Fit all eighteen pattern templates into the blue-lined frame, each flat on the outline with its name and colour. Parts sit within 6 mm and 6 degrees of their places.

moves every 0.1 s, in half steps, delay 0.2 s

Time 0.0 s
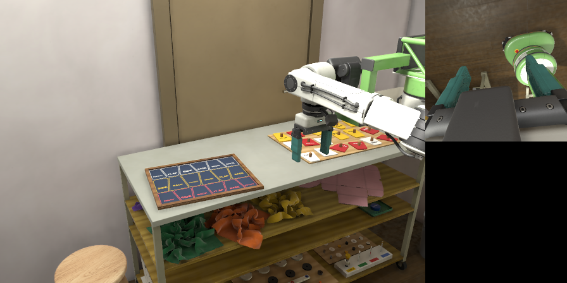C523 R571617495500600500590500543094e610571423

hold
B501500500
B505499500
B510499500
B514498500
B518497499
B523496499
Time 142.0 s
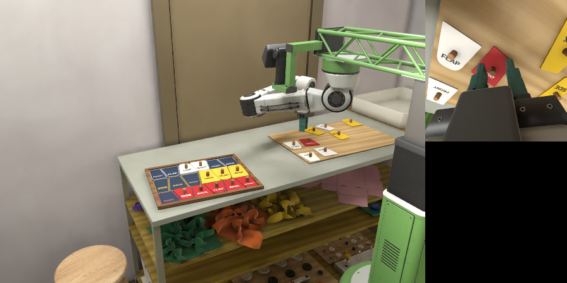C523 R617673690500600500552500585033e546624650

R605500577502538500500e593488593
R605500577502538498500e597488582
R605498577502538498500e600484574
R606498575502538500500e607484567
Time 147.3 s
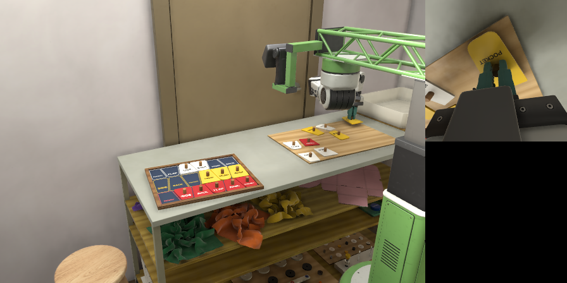C523 R696680745500600500600500506012e631618694

R412476439498464500500
R405490431498460500500
R400498430498460500500e378514470
R400500430498460500500e383510463
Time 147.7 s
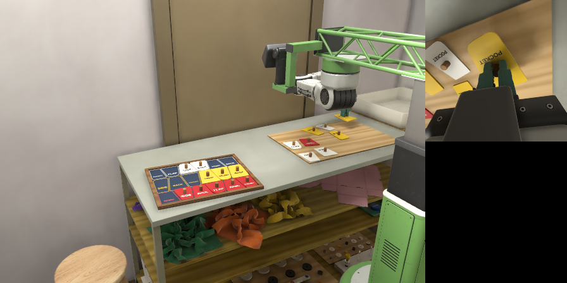C523 R680673734500600501596500527012e611616694

R400500430498460500500e390514456
R400500428498460500500e393518447
R400500428500460500500e398516441
R400500430500460500500e403516434
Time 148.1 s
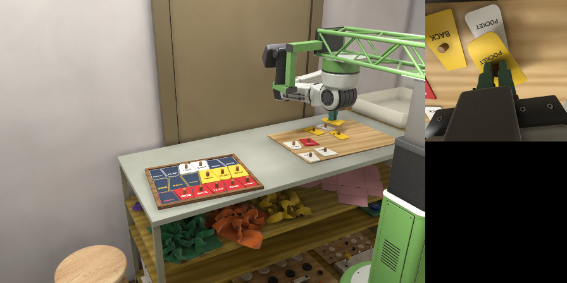C523 R659673719500600500584500554012e587619687

R400500430498458500500e408516427
R400500430498458500500e411514418
R400500430498460500500e414512410
R400500430498460500500e418512401
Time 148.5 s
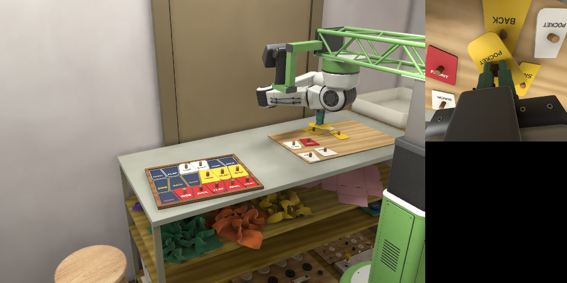C523 R638673704500600501564500577012e565623672

R400500430498460500500e423510392
R400500430500460500500e430502383
R402500430500460500500e431474377
R402498430498460500500e440470372
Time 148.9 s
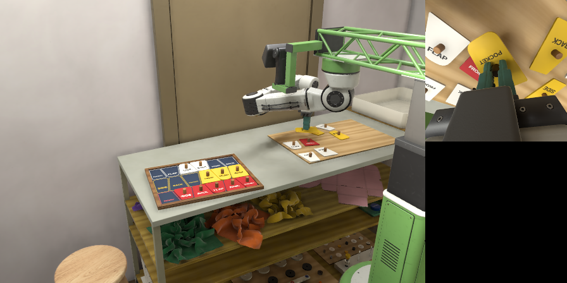C523 R616673689500600500539500592012e547625651

R403498432498460500500e456482367
R403500432500460500500e468494357
R403500432500460500500e480496351
R400500430498460500500
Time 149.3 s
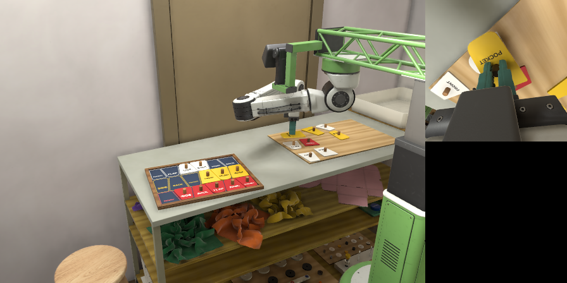C523 R595673675500600500510500599012e534621623

R400498430498460500500
R403498432500460502500
R403500432500462502500e525488373
R403500432498462500500e531488384
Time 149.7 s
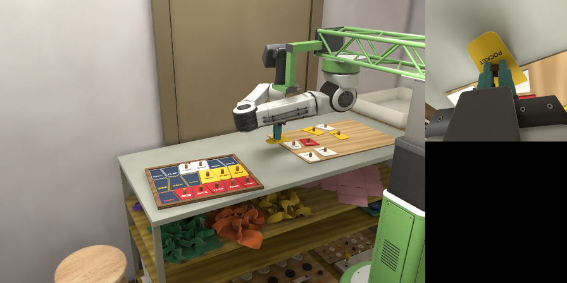C523 R574673660501600500480500598012e533621592

R400498430498460500500e537490395
R403500432500460500500e540492405
R403500432500460502500
R403498432500460502500
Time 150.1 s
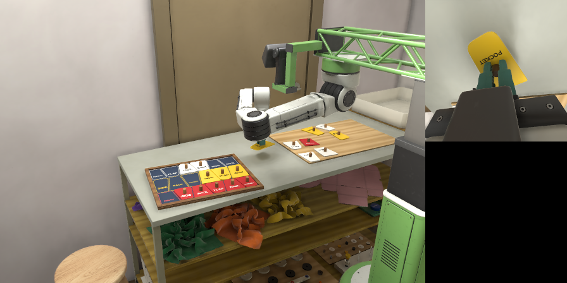C523 R553673645500600500453500588012e539619566

R402498430500460500500
R402500430500462500500e530494457
R403500432498462500500e523488464
R403498432498460502500e518488473
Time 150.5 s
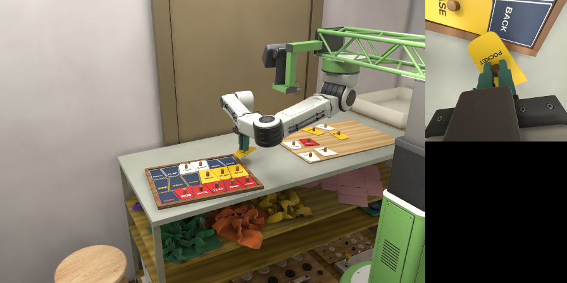C523 R532673630501600500429500570012e548618550

R403500432500460502500e513492482
R401500432500460502500
R401500432500460500500
R403502432500460500500
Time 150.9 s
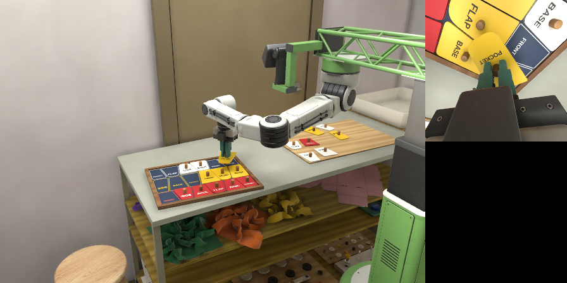C523 R510673615500600500412500547012e552616544

R403510434498462502500e490496512
R405516435498464502500
R419520444498468502500
R437522455500474502500
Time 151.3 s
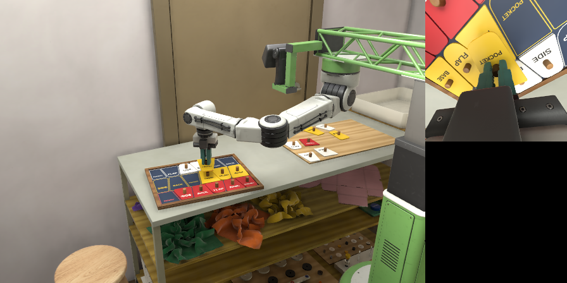C523 R489675601501600500402501519012e551617545

R460520474500482502500
R478514489
R492506499498498500500
hold
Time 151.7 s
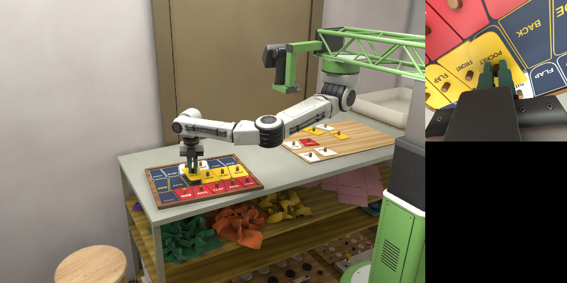C523 R477679592500600501400500502012e549618549

R500500500500500500500
hold
hold
R500510500
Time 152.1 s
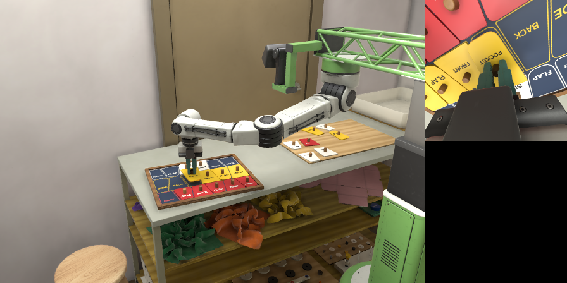C523 R477680592500600500400500502012e548619550

R500520498
R502524498
R502520500
R500514500
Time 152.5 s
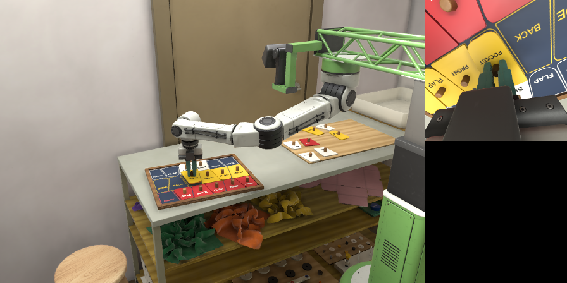C523 R477683592500600500400500502012e548620550

R500508500
R500502500
hold
hold
R500502500500500500521
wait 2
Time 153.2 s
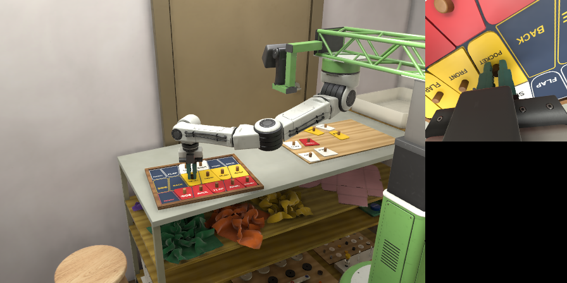C523 R477685591500600500400500502012e548622551

hold
hold
hold
hold
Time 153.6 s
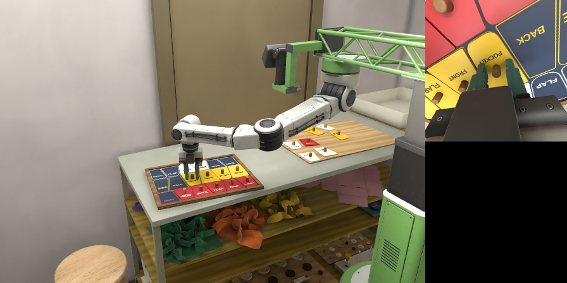C523 R477686591500600500400500502033e548622551

hold
R500488500
R502476502
R509462505500502500500
R518454513500506500500
R541454532500518500500
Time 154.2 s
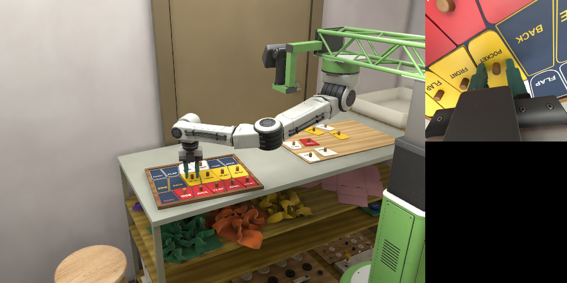C523 R477683592500600500400500502033e548621550

R562464549500528500500e515484478
R578478561500534500500e515494480
R587492566500536500500e512504486
R589500569500538498500e507508493
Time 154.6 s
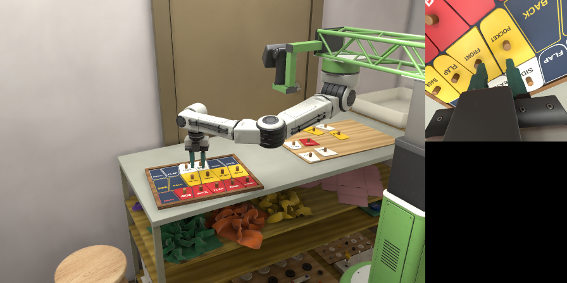C523 R485674598500600500401500514033e550617547

R589500567500538498500e502502498
R591500569500538498500
R591500569502538498500
R589500569502538498500
